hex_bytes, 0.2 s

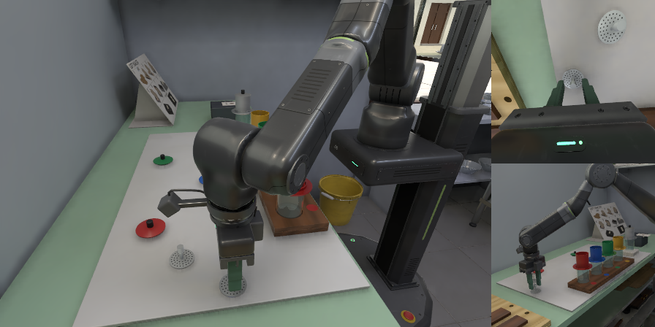R -18 369 315, 0 100 1, -17 -1 99, 34. Base. Camera 409, 0 46 89, 100 -1 0

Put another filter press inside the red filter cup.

800800800800800800EEC800800800
